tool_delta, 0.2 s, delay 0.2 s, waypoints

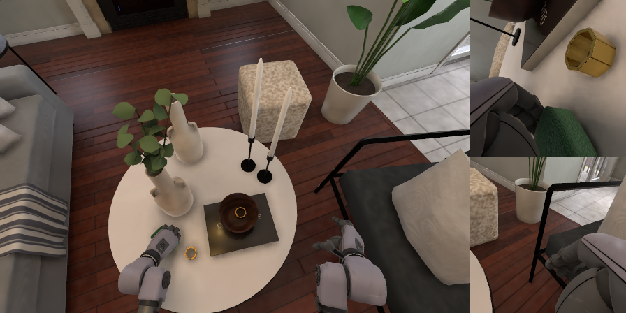R 300 703 124, -26 92 27, 75 2 66, 96, tips 15 -12 123, 26 105 124, 5 106 125, -16 106 122, -40 102 103. L -262 859 129, -33 88 34, -71 1 -71, 43, tips 14 -14 125, 23 -73 125, 5 -72 126, -13 -68 122, -32 -66 110. Base. Camera 877, 0 86 51, 100 0 0

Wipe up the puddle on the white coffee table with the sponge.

R500500500500500500500 L502521503499501500484t501491500i500501499m500502500r501502500l500500500 B500500500
